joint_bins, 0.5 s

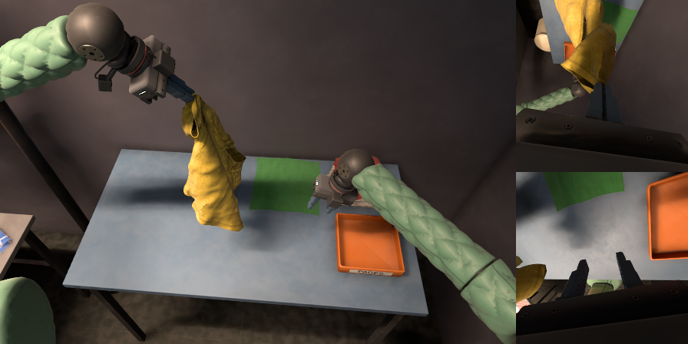R joints 94 80 -98 117 101 -74 35, 642 -444 219, 6 30 -95, -1 -95 -30, 46. L joints 102 25 -63 112 94 -83 1, 626 -124 620, 29 -52 -80, 95 8 29, 3. Torso joints 680. Base. Camera 44 -324 1097, 63 6 -77, 8 -100 -1

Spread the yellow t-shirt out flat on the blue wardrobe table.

121 128 132 120 166 145 164 113 128 128 128 128 128 128 128 14 128 128 128 128
